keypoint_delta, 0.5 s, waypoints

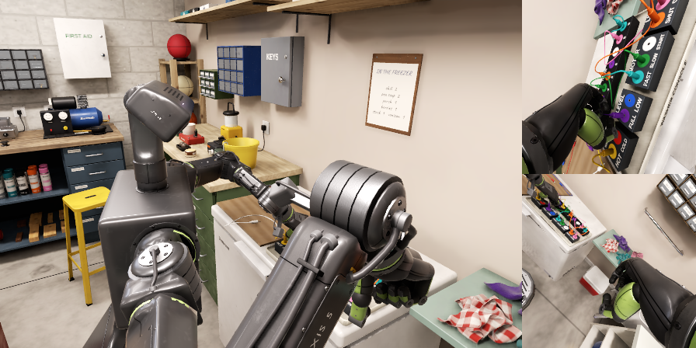R 146 318 348, 0 100 0, 71 0 70, 12, tips 18 28 107, 17 66 108, 6 44 74, -10 40 66, -21 39 60. L 136 607 970, 0 93 36, -100 0 1, 6, tips 18 -32 106, 18 -62 108, 6 -44 77, -10 -40 66, -22 -39 59. Base. Camera 686, 0 34 94, 100 0 0

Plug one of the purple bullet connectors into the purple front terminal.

R500500500t500499500i500500500m500500500r500500499l500500500 L501501499505499501493499501t500495500i501505500m500500498r500500500l500500500 B500500500
